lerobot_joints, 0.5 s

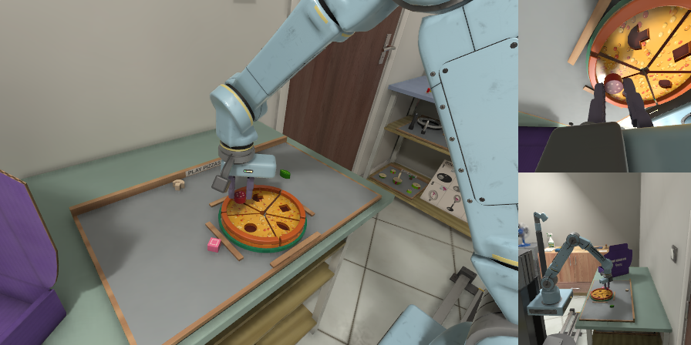R joints -4 29 3 109 -15 49 35, 533 50 874, 1 0 -100, -64 -77 0, 24. Torso joints 431. Base. Camera 160 342 1240, 60 -58 -55, -65 -75 8
{"j1.pos": -3.6, "j2.pos": 28.6, "j3.pos": 3.2, "j4.pos": 109.1, "j5.pos": -15.1, "j6.pos": 48.9, "j7.pos": 35.4, "grip.pos": 34, "t1.pos": 430.7, "forward.pos": 0.0, "left.pos": 0.0, "turn_left.pos": 0.0}

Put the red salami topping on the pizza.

{"j1.pos": -10.2, "j2.pos": 24.4, "j3.pos": -1.6, "j4.pos": 119.7, "j5.pos": -10.1, "j6.pos": 42.1, "j7.pos": 55.4, "grip.pos": 27, "t1.pos": 430.7, "forward.pos": 0.0, "left.pos": -0.2, "turn_left.pos": 0.0}
